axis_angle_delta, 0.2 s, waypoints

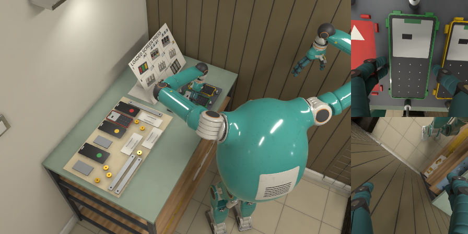R 267 -350 1153, 0 0 -100, 0 100 0, 126, tips 0 -75 146, 12 74 147, -12 74 147. L 494 149 835, 5 6 -100, 75 -66 0, 80, tips 0 50 145, 12 -48 147, -12 -48 147. Base. Camera -711 571 2262, 60 -15 -79, -23 -97 0

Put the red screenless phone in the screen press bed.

right position: 0.0 0.0 0.0
left position: 0.0 0.0 1.9; gripper: 7.3; thumb: 0.0 -0.5 0.0; index: 0.0 0.3 0.0; middle: 0.0 0.4 0.0
